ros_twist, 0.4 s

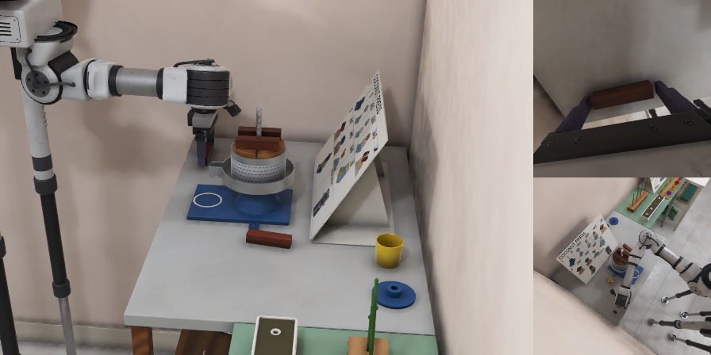R 517 303 20, 0 0 -100, 2 -100 0, 110. Base. Camera 945 -1577 961, -12 88 -47, 99 15 2

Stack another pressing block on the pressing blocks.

twist: {linear: {x: -0.001, y: -0.001, z: -0.002}, angular: {x: 0.00, y: 0.00, z: 0.00}}
gripper: {position: 0.070}
cmd_vel: {linear: {x: 0.000, y: 0.000}, angular: {z: 0.000}}
